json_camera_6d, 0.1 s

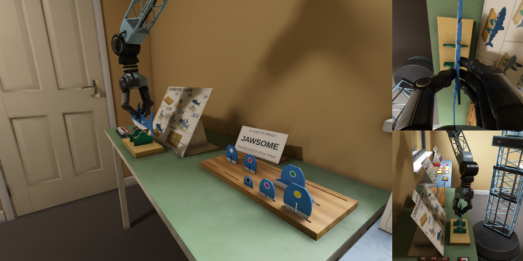R -247 -72 845, 10 95 30, 84 -24 48, 0, tips 0 -13 175, 30 8 177, 0 7 178, -30 7 178. Camera 298, -2 -97 -25
{"arm": {"position": [-0.247, -0.072, 0.845], "rotation": [-0.532, -0.204, 0.822, 0.841, -0.244, 0.483], "gripper": 0.000, "thumb": [0.000, -0.013, 0.175], "index": [0.030, 0.008, 0.177], "middle": [0.000, 0.007, 0.178], "ring": [-0.030, 0.007, 0.178]}}

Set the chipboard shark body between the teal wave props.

{"arm": {"position": [-0.245, -0.070, 0.845], "rotation": [-0.531, -0.206, 0.822, 0.841, -0.244, 0.483], "gripper": 0.000, "thumb": [0.000, 0.005, 0.166], "index": [0.030, -0.001, 0.173], "middle": [0.000, -0.004, 0.173], "ring": [-0.030, -0.003, 0.173]}}
